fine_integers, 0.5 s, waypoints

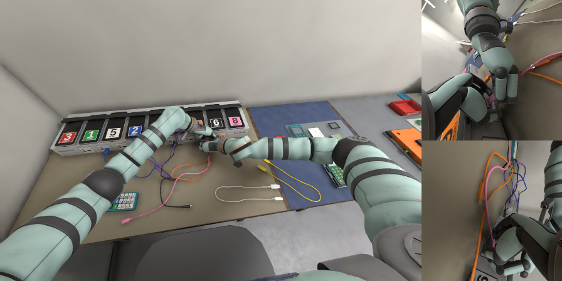R 518 -65 779, 72 0 -69, 0 100 1, 0, tips 16 32 90, 16 48 91, 5 37 62. L 533 -66 779, 6 -11 -99, 0 99 -11, 5, tips 14 -28 90, 15 -52 92, 5 -38 53. Base. Head -9 46. Camera 151 -13 1329, 57 -10 -82, -15 -99 2
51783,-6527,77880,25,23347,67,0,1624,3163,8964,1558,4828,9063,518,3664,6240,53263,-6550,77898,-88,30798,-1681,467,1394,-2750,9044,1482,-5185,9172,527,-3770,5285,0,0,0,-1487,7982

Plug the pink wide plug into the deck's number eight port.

53058,-6746,77997,61,23291,-84,188,1359,3060,9118,1509,4934,9184,514,3662,6250,53548,-6609,77885,-84,30817,-1701,0,1543,-3890,8457,1696,-4016,8508,529,-3772,5276,6,-56,-10,-1487,7979
